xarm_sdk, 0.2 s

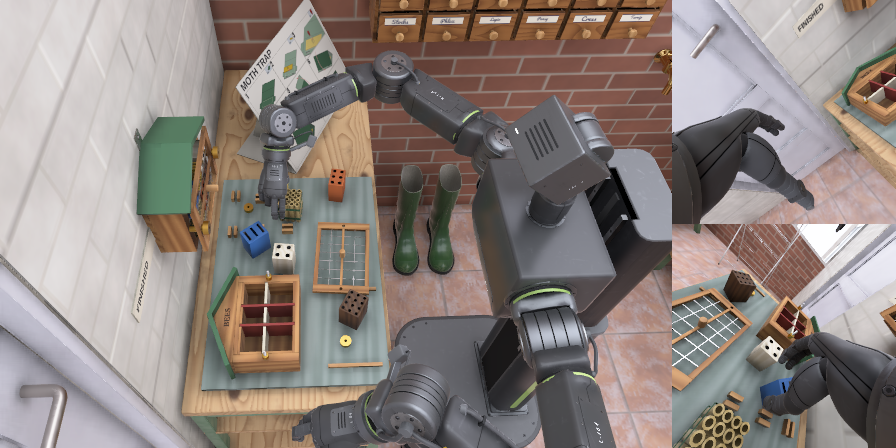R 551 -207 945, 4 2 -100, 11 99 2, 47, tips 13 10 105, 20 69 105, 5 69 105, -8 34 55, -18 33 50. L 447 352 1139, 0 0 -100, -100 0 0, 81, tips 13 11 103, 20 -89 104, 6 -90 105, -8 -34 56, -18 -33 50. Base. Camera 457 539 1953, -3 -56 -83, -100 4 1
right.set_servo_cartesian([551.2, -207.4, 945.2, 178.8, 2.4, 173.9])
right.set_gripper_position(491)
right.move_thumb(12.6, 9.8, 104.6)
right.move_index(19.9, 68.9, 105.1)
right.move_middle(5.1, 69.1, 105.3)
right.move_ring(-8.2, 33.9, 55.3)
right.move_little(-17.6, 33.1, 49.9)
left.set_servo_cartesian([447.0, 351.7, 1139.0, 179.9, -0.1, -90.0])
left.set_gripper_position(850)
left.move_thumb(12.7, 10.6, 103.2)
left.move_index(19.7, -89.0, 104.3)
left.move_middle(5.5, -89.5, 105.2)
left.move_ring(-8.4, -33.9, 55.5)
left.move_little(-17.9, -32.5, 50.2)
base.move(0.0, 0.0, 0.0)

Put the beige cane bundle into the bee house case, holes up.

right.set_servo_cartesian([537.3, -264.0, 926.7, 180.0, 0.0, 172.6])
right.set_gripper_position(708)
right.move_thumb(12.6, -1.1, 104.6)
right.move_index(19.9, 79.8, 105.1)
right.move_middle(5.1, 79.4, 105.3)
right.move_ring(-8.3, 33.7, 55.4)
right.move_little(-17.5, 32.9, 49.3)
left.set_servo_cartesian([447.1, 351.7, 1138.9, 179.8, -0.1, -90.0])
left.move_thumb(12.6, 10.3, 103.3)
left.move_index(19.7, -89.0, 104.2)
left.move_middle(5.6, -89.5, 105.3)
left.move_ring(-8.2, -33.8, 56.3)
left.move_little(-17.3, -32.6, 50.6)
base.move(0.0, -0.1, 0.0)
